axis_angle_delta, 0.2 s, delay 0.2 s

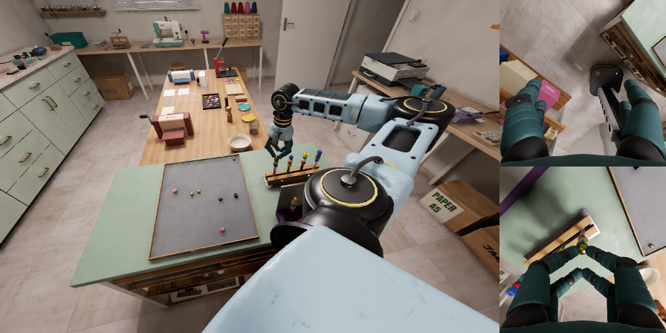R 313 -555 158, 0 -3 -100, 97 25 -1, 7, tips 19 -12 130, 19 11 130, -19 5 128, -19 -7 129. L 402 318 359, 0 0 -100, 0 -100 0, 112, tips 19 66 131, 19 -66 131, -19 -66 131, -19 66 131. Base. Head -54 46. Camera 99 -66 618, 40 -57 -72, -81 -58 0

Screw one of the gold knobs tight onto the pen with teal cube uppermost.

right position: 0.5 0.2 0.0; rotation: 0.00 0.01 1.00 16.0; gripper: 1.3; thumb: 0.0 -0.3 0.0; index: 0.0 0.3 0.0; middle: 0.0 0.4 0.0; ring: 0.0 -0.3 0.0
left position: 0.0 0.0 0.0; rotation: -0.78 -0.58 -0.25 0.1
base: 0.0 0.0 0.0
